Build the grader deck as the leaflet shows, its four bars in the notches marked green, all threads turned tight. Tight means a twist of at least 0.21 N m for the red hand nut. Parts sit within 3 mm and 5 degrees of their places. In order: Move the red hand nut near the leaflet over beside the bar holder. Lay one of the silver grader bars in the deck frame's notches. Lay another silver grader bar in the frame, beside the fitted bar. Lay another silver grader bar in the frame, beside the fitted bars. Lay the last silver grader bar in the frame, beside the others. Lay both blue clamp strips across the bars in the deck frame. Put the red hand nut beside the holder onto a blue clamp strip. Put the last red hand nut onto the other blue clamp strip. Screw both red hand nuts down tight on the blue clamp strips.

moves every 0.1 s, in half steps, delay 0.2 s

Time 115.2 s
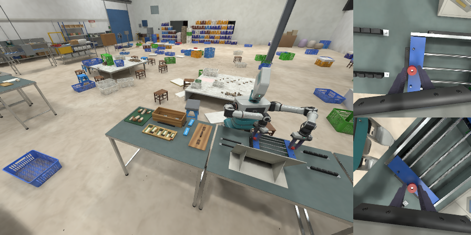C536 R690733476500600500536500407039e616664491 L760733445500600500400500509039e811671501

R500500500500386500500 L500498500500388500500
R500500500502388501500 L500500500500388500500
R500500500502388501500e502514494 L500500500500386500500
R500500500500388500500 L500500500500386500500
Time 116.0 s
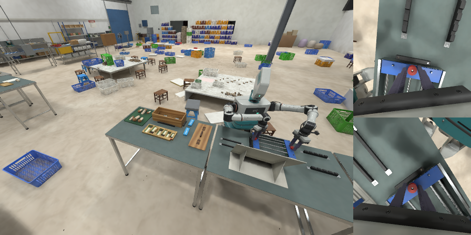C536 R690733476500600501589500546039e616673488 L760733446500600500503500400039e810666502

hold
hold
L500500500
R500500500499526502500 L500500500500526500500
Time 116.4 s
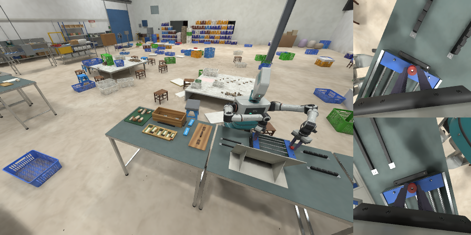C536 R690733476500600501578499563029e616674488 L760733445500600500522500403029e809665502

R500500500499570502500 L500500500500570500500
R500500500500602500500e500480506 L500500500500602500500
R498500499500612500500 L500500500500612500500
R498500499499614502500 L500500500500614500500
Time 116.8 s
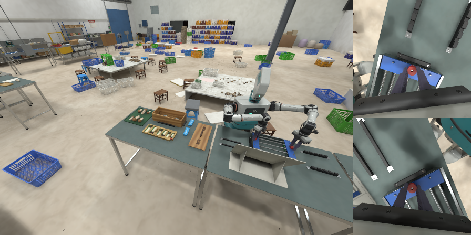C536 R690733476500600501591500542029e616673488 L760733445500600500498500400029e810666502

R498500499499614502500 L500500500500612500500e503506500
R498500499500612500500 L500500500500612500500
R498500499500612500500e503474508 L500500500500614500500
R498500499499614502500 L500500500500614500500
